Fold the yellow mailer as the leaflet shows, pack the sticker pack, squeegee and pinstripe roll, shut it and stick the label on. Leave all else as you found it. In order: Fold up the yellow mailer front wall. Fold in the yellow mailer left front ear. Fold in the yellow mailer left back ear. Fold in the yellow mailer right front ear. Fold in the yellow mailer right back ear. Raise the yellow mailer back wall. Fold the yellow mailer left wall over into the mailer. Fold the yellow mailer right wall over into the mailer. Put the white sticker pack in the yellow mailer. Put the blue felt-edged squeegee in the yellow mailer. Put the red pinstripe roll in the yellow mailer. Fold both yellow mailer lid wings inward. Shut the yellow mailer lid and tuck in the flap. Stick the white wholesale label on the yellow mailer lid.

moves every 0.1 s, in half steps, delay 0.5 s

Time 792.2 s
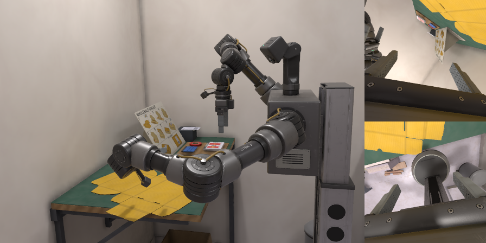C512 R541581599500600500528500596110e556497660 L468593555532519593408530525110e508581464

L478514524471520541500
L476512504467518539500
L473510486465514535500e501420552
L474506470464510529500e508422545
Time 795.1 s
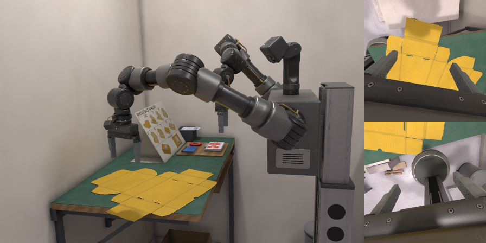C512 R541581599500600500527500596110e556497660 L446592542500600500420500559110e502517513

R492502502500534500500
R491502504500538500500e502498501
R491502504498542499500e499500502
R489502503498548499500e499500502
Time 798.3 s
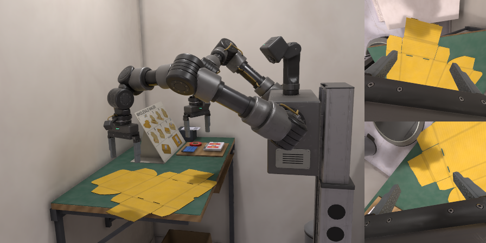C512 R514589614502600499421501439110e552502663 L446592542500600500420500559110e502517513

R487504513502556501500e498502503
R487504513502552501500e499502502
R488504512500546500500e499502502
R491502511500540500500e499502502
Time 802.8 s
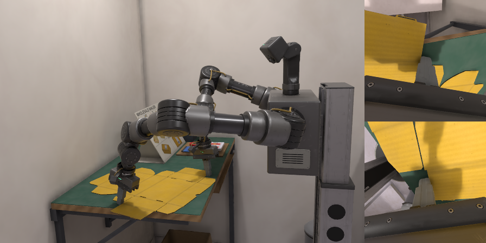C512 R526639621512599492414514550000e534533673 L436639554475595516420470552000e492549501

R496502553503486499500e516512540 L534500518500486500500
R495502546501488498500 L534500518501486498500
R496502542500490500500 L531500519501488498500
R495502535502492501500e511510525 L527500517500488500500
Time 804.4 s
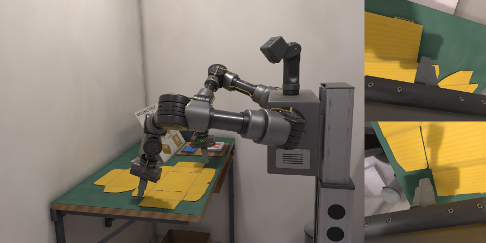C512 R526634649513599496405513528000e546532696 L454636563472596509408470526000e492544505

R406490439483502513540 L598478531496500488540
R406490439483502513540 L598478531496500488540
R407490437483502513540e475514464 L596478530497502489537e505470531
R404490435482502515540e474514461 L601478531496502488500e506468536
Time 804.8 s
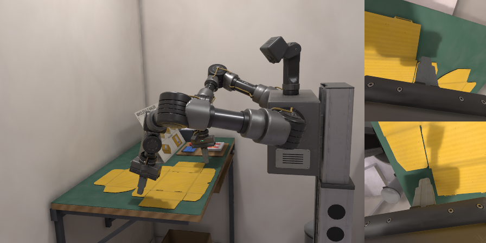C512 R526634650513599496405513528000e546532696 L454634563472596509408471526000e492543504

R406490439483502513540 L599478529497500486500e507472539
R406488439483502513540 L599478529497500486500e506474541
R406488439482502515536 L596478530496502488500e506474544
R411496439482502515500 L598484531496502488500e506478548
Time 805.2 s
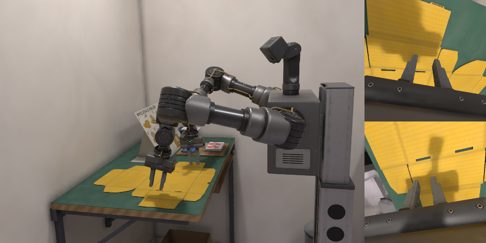C512 R508632638506599485404509528031e541536691 L472630569479598506406478527039e493539508

R437526457488502512500 L585510533
R462554474493502508500 L573536535499500495500
R482550491 L552564529
R494530499 L535574523501500498500
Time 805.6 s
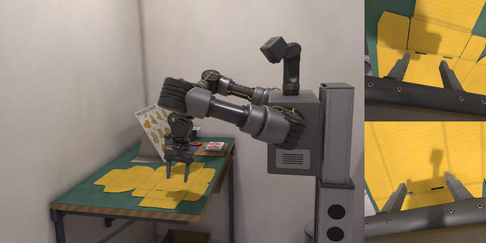C512 R488630625497596473404505528088e535539682 L492625575487599504405486528062e494533516

R500514500 L518550513
R501514498
R501520498 L500502500
R501526498 L498500499
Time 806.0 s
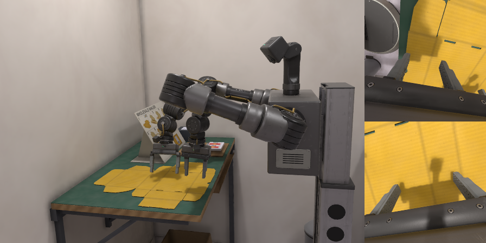C512 R474635615490593465404500529110e530548675 L510627581492600502404492529062e495533529

hold
hold
hold
hold
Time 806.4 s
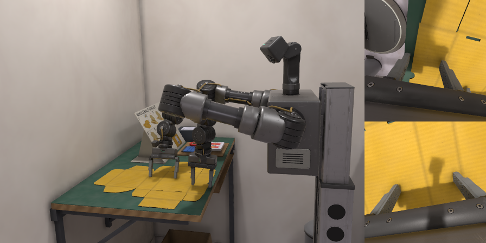C512 R473638615489593464404500529110e530550675 L515637585493600502404492528062e493541536

hold
L493502500
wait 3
R501528498 L495510501
R501530498 L492518502
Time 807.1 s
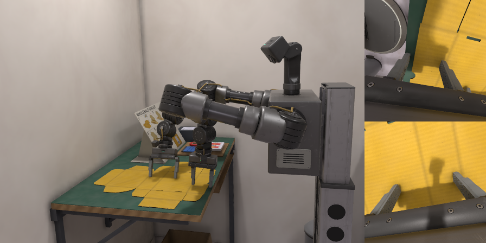C512 R473638615489592464404500529110e530551675 L516637584493600502404492528062e493541536

L485516502
L479506504
L482504503
hold
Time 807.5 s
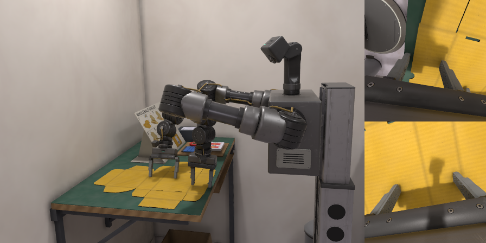C512 R473638615489592464404500529110e530551675 L515637584493600503404492528062e493541536

L487498502
L487490502
L486480503
L484474504e510468499
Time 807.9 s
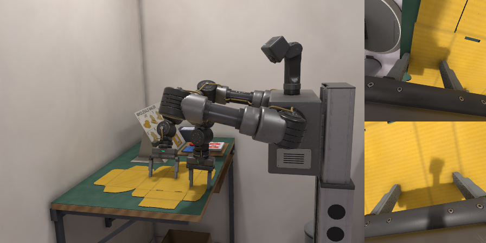C512 R473638615489592463404500529110e530551675 L513639585494600502404493529063e492543535

L480470506e509470496
R495504501500500500500 L495502501500500500500
hold
hold
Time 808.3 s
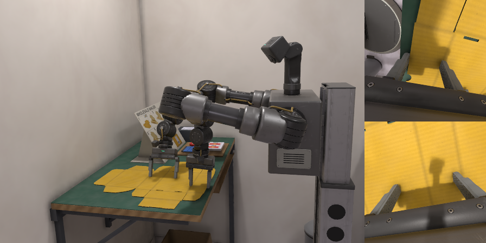C512 R473638615489592463404500529110e530551675 L513638585494600502404494529063e492543535

hold
hold
L502502501
R502510501 L511502502
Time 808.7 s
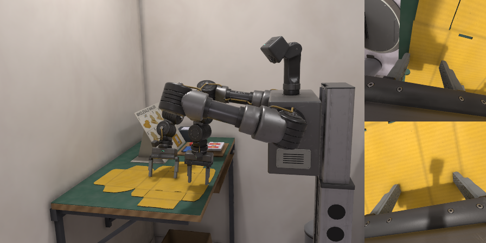C512 R473638616489592463404500530110e530551675 L512636585494600502404494529062e493539534

R504516500 L521500501501500503500
R512518503 L526500504501500505500
R524516507 L526500504501500505500
R533516511 L526500504501502505500
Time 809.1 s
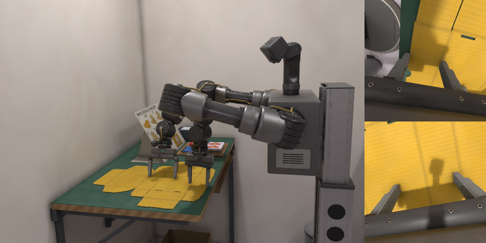C512 R473638616489592463404500529110e530551675 L512636585494600502404494529062e493540535

R535518512 L526500504501502505500
R535516512 L526500504
R533518511 L523500505501500503500
R524522507 L514504504501500505500
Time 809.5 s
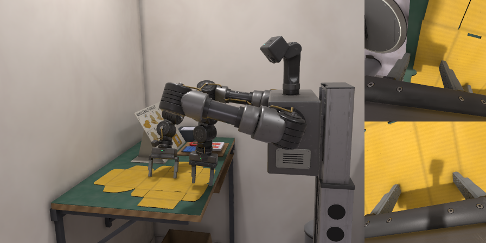C512 R473638616488592463404500530109e530551676 L517636586491600503405491529062e494540537

R515526507 L505508503502500508500
L502508501501500505500
hold
hold
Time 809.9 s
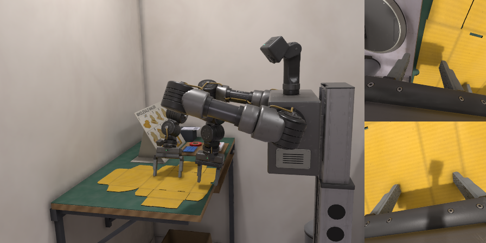C512 R479638617488592463405500530110e532551681 L522636586488599504405487529062e495539543

L497500501
R511526504
R517526503 L498500496
R523526500 L498502492
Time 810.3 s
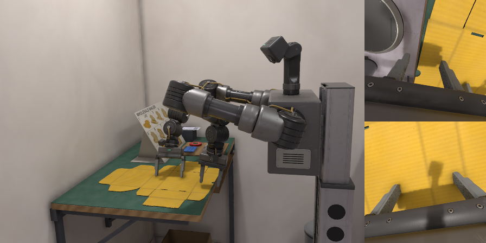C512 R480638618488592462405500530109e533551683 L524637587484599505406483529062e496539548

R527526498 L497502489500502500500e503492495
R526526495 L497502489e505484496
R521526496 Le504488498
R514526497
hold
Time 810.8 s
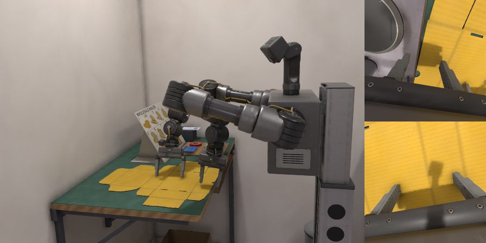C512 R481638618488592462405500530110e533551683 L524637586484599505406483529062e496539547

hold
hold
hold
L500500500
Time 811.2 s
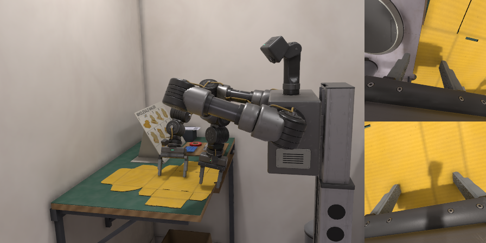C512 R484638617488592462405500530109e533550684 L523637584483598505406483530062e496537546

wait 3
L491514504
L484524507
L481518507
L482506506
L489496503501500503500
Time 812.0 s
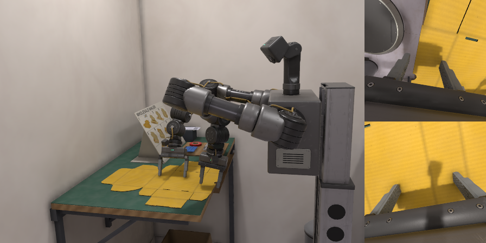C512 R484638617488592463405500530109e533550684 L524637584484599505406483530062e497537546

L492490502501500505500
L492486502
L492482502501500505500
L490480501502500508500
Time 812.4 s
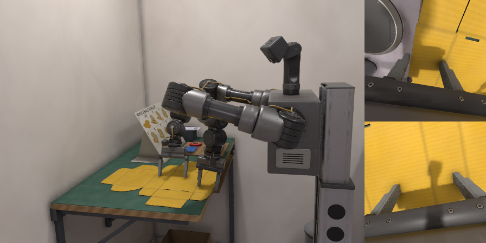C512 R484638617488592463405500530109e533550684 L521640586484599505406483530062e495540546

L489478503504500509500
L486474503504500509500
L481470505
L473464507
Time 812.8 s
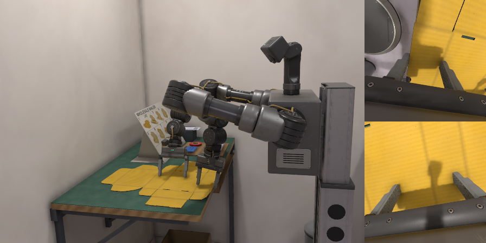C512 R484638617488592463405500530109e533550684 L520638586482598506406481530063e496539546

L463464511501500503500
L458470512
L457480514
L458490512
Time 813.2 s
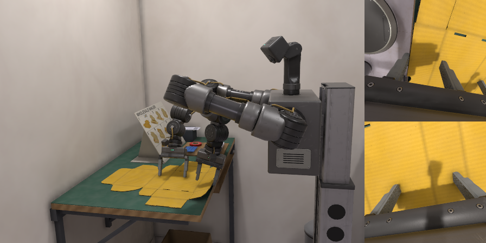C512 R484638617488592463405500530109e533550684 L520634586477597507408476530063e497534546

L457492514
L448492516e498498485
L440494518500500500500e498500485
L438506518
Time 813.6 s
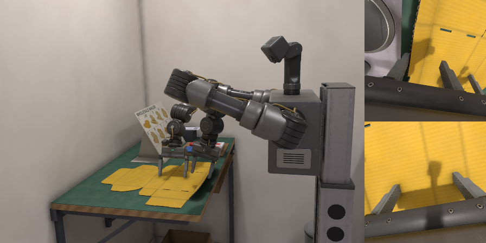C512 R484638617488592463405500530109e533550684 L514626588477597507408476530063e498529541

L440520518500500500500
L451530515
L463534511
L481522505
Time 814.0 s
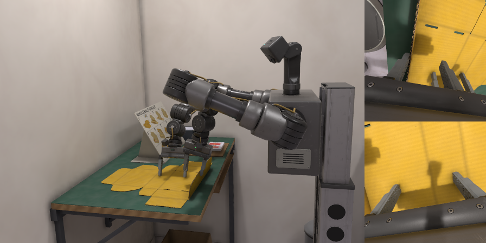C512 R484638617488592463405500530109e533550684 L505624591477597507408476530063e498529538

L492510502
L508484495499498497500
L525456489498500492500
L541440478497500489500
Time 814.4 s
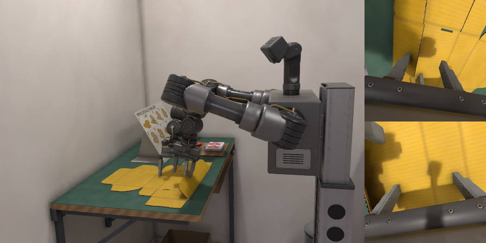C512 R484638617488592463405500530109e533550684 L495628594478597507408477530062e496533537

L551442466495500485500e517452468
L549466455494500482500e509468461
L544488447494500482500
L540500442494500482500
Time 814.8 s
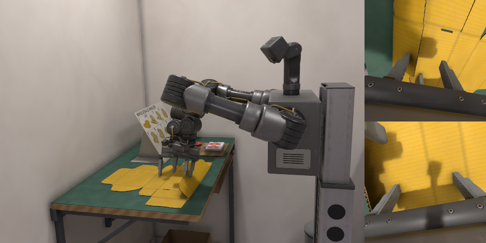C512 R484638617488592463405500530109e533550684 L496626593480598506407480530062e495534537

L541504440494500482460
L544516435497500486460
L545528429496500491460
L538540429498500496460
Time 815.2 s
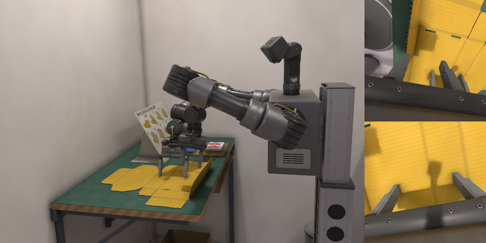C512 R484638617488592463405500530109e533550684 L506617586491600503405490531062e498525530

L525550436499500497462
L506566448500500500500e486548473
L492574460501500503500
L492550479501500503500
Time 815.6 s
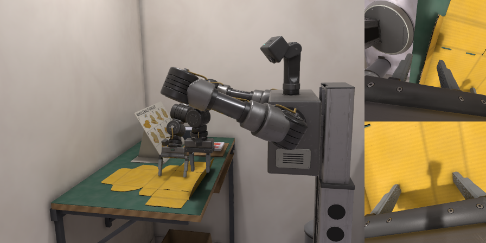C512 R484638617488592463405500530109e533550684 L515619573501600500405501531045e497527519

hold
hold
L497500501
L492500502499500502500
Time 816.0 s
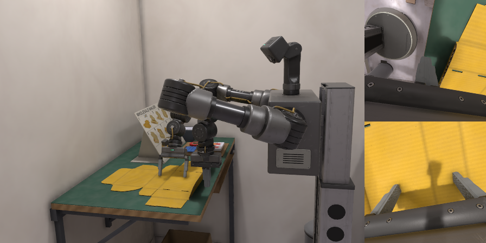C512 R484638617488592463405500530109e533550684 L520628561502600500405502531000e494534511

R505526499 L466500510502500508500
R503526499 L438498518505500515500
L427490521510500515500
L428482522512500512500
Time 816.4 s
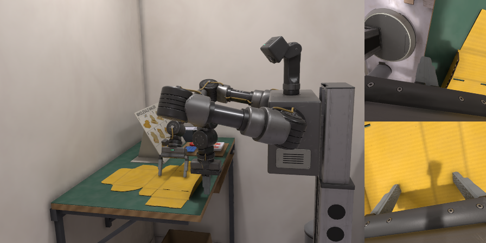C512 R484638617488592463405500530109e533550684 L519635558500600500405500531000e493540510

L436478536515500509500
L449482553515500509500e500496500
L471490567513500510500e495496532
L492496572510500511500e493496554
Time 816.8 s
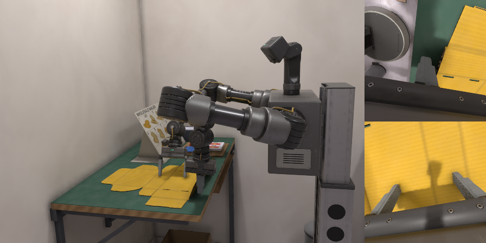C512 R484638617488592463405500530109e533550684 L513634560495600502405494531000e493540509

L514506569508500510500e494498571
L531514561506500509500
L541520541503500507500
L538512523
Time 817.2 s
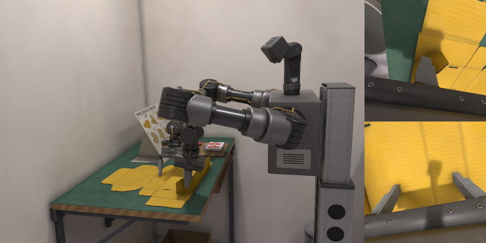C512 R484638617488592463405500530109e533550684 L499630569486598512406483530000e493540506

L513472498
L490434478
L478420463498502496500
L478432459495508492500
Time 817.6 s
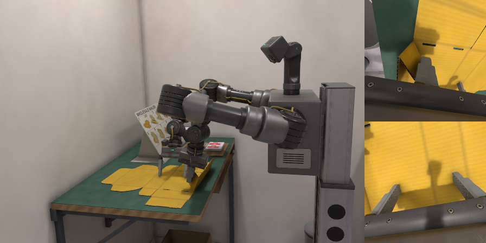C512 R484638617488592463405500530109e533550684 L504631582480596517407475529000e492539520

L471460471491520492500
L465486484485530493500e507490476
L461496491483534494500e504492498
L461498491483536494500
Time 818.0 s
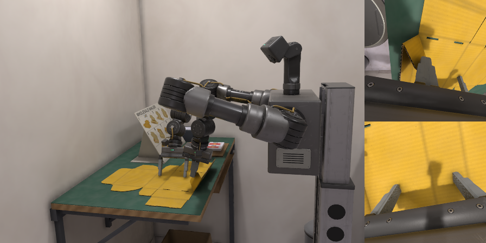C512 R484638617488592463405500530109e533550684 L506623581479596517408475529000e494534522

L461498491484536495500
L461500491486536496540e505486515
L457504493488536500540e505486515
L455510496492536502540e500498512
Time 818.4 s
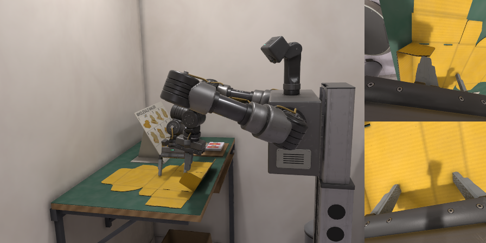C512 R484638617488592463405500530109e533550684 L500615575486598512413482545000e497528511

L452516499493538503540e497508510
L449520499495538504536e496510507
L449520499497540505500
L449520499497538505500
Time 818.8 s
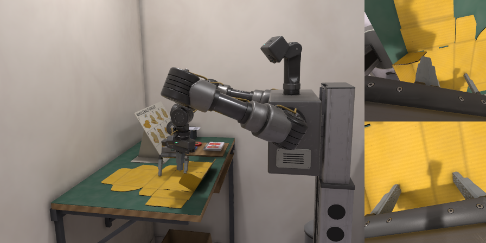C512 R484638617488592463405500530109e533550684 L493615573492600504427491568005e497527512

L448520501498538503500
L450520502498538503500
L451520501497540505500
L451522501497540505500
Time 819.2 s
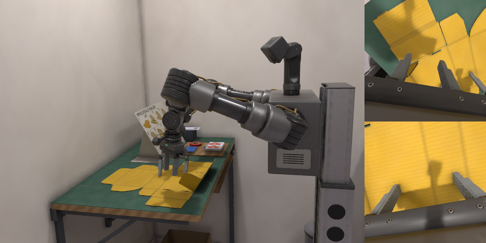C512 R484638617488592463405500530109e533550684 L483618573490599502449493586062e497527514

L457528505497538501500
L465536507500538496500
L470542510502538492500
L473546510501536491500
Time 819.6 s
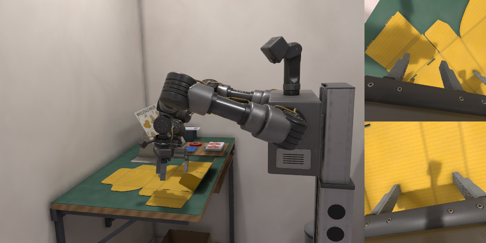C512 R484638617488592463405500530109e533550684 L473622573488599504476494597062e496530515

L475546511501538491500e492524525
L475542511502536492500
L482526506503522495500
L492512502501508498500
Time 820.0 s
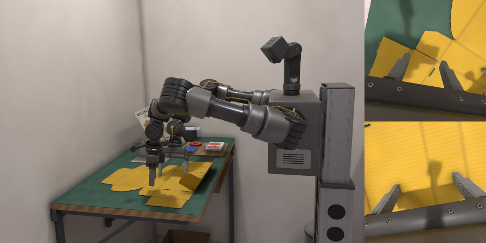C512 R484638617488592463405500530109e533550684 L466627574490599505501495600062e494535517

hold
hold
hold
L497502501
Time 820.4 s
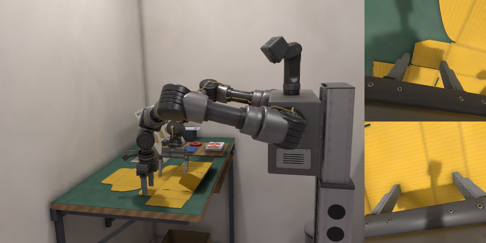C512 R484638617488592463405500530109e533550684 L460636576499600508529492595062e492540522

hold
L497504501
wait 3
L496512502
L497520505
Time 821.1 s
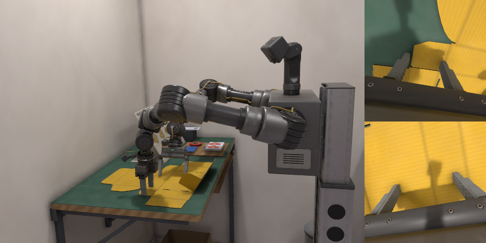C512 R484638617488592463405500530109e533550684 L460637576499600509531492595062e492541523

L501516510
L503506514
L502506513
hold
L499500509
L501494510
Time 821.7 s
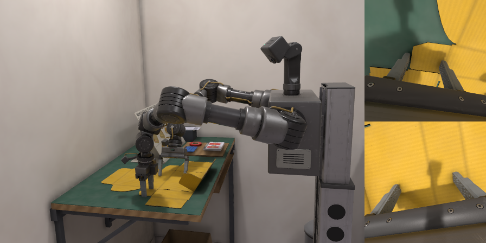C512 R484638617488592463405500530109e533550684 L460639577499600508531492595063e491543523

L500482512
L502476513
L503472518
L504468521
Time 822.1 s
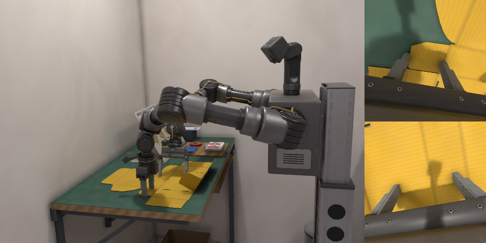C512 R484638617488592463405500530109e533550684 L460639577498600507531494595063e491543525

L507466527507500497500
L508468533509500496500
L509474538510500495500
L511482544512502496500
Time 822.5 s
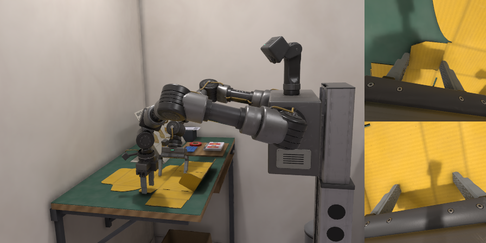C512 R484638617488592463405500530109e533550684 L460635578498600507530494595063e492541525

L513492548512502496500
L515502553513500494481
L517516564512500496500
L519532570509502496472
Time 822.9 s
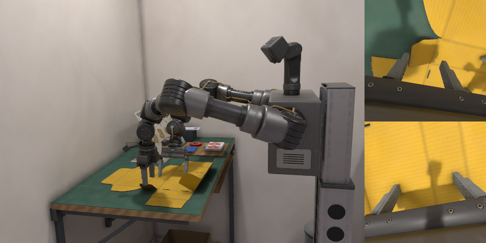C512 R484638617488592463405500530109e533550684 L462627581499600510530491595064e493536525

L513530559503500499500
R503526499 L513532548497500501500
L511542537495500501500
L505544526495500501500e502518539
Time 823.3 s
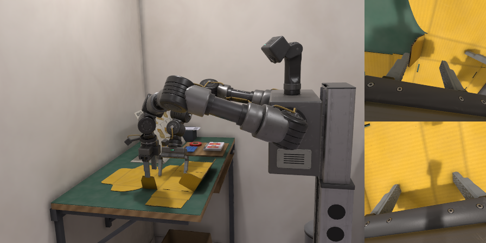C512 R484638617488592463405500530109e533550684 L464622589501599515530486594062e494534528

L501538517
R503522499 L499522509
R503508499 L494482494497500501500
R505488503503500499460 L492442479493500503500
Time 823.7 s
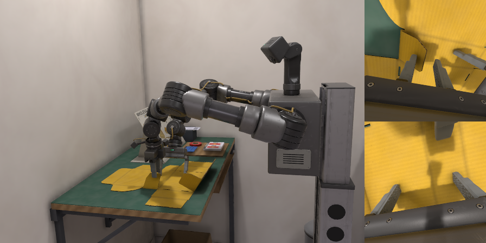C512 R484638617488592463405500530109e534550684 L468629600501599515531485594036e494540537

R518460525508500498460e515454509 L491422464491500506500
R536434550514500497460 L498424457488500509540
R557438567518502494460 L521444466489498510540
R571454576518502494460 L544468485493498512540
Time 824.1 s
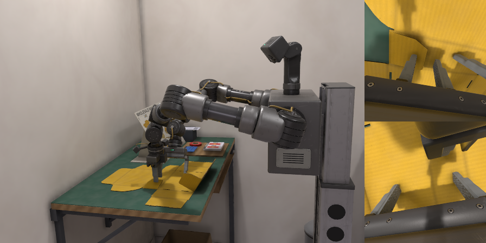C512 R484638617488592463405500530109e533550684 L469635604501599512531488594036e494543543

R577468577519500493460 L565488504497500512540
R582472573519498493460e545450537 L576500513501500510540
R592478565519500493460e546450532 L580520511503500507534
R602482555519500493463 L577538504501500505500
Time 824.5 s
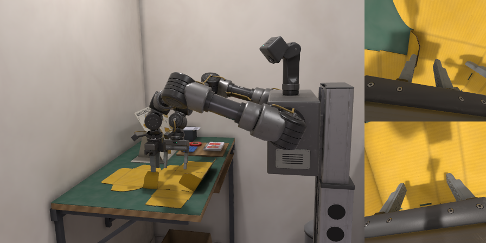C512 R489629624490595470405500530077e536542686 L468620597496600505531496595043e497532540

R602490543519500493500 L572548501501500505500e497514517
R601496533517500491500 L564556499e496520521
R605508512512500491500 L543568498
R607522490510500492500 L523576497500500500500
